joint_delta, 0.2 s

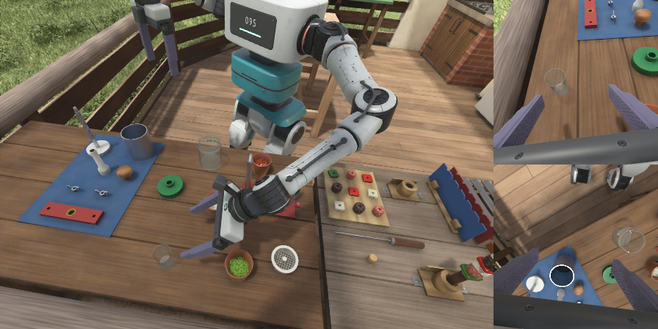R joints 117 33 -93 100 -66 98 -112, 422 -125 334, 0 0 -100, 0 100 0, 128. L joints 81 54 -101 67 131 -38 123, 653 304 110, 49 -51 -71, -72 -69 0, 114. Torso joints 379. Base. Camera 764 568 670, -51 -44 -74, -70 71 6

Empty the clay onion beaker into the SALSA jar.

L452513570456551349305504 B500500500
